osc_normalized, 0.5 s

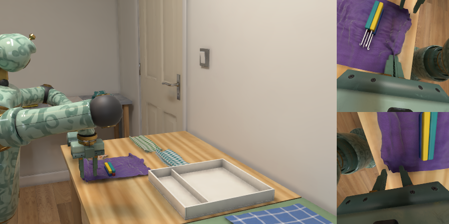R 401 -78 33, -1 7 -100, 100 0 -1, 34. L 418 99 24, 0 -61 -79, -100 -1 1, 2. Base. Camera 190 -1307 521, 39 90 -21, 92 -40 -1

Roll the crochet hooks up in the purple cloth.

[-0.009, 0.001, -0.076, -0.018, 0.005, 0.001, 0.37, 0.000, 0.000, 0.000, 0.000, 0.000, 0.000, 0.93, 0.000, 0.000, 0.000]
